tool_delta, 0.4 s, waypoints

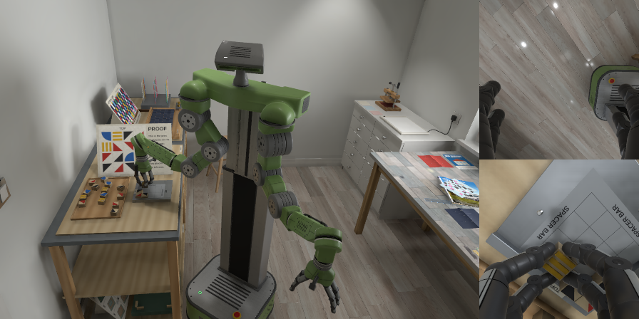R -458 1038 1483, 0 100 0, 79 0 -62, 6, tips 19 -11 146, 18 11 146, -18 10 146, -18 -10 146. L 306 953 745, 0 100 0, -84 0 54, 126, tips 18 74 147, 18 -74 147, -18 -74 147, -18 74 147. Base. Camera 1094, 3 50 86, 100 -5 0

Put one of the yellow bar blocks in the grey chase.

R500500517500500500501t500499500i500501500m500501500r500499500 L500500500500500500500 B500500500
